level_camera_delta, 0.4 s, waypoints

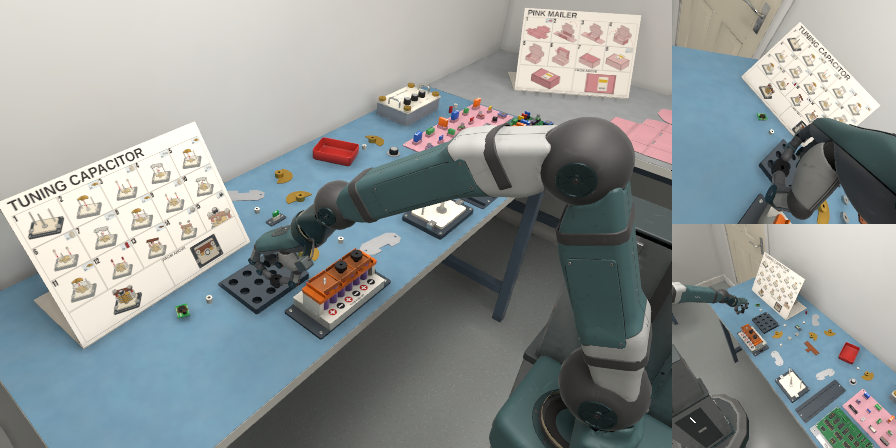R -89 675 712, -1 100 0, -86 -1 51, 9, tips 18 29 107, 19 63 109, 7 44 63. Base. Camera 797, 2 60 80, 100 -3 0

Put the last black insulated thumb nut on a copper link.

R575500542500516499491t500511495i501487493m500500500
